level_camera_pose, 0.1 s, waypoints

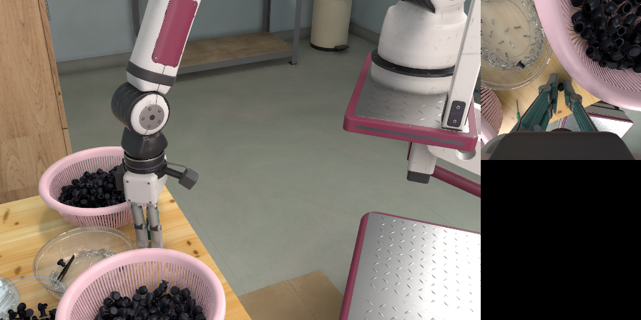R -148 580 694, -1 100 -1, 12 1 99, 10. Camera 608, 1 52 85, 100 -2 0
R463645423499600499512501599010

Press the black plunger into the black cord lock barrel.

R463645424499600499512501599005
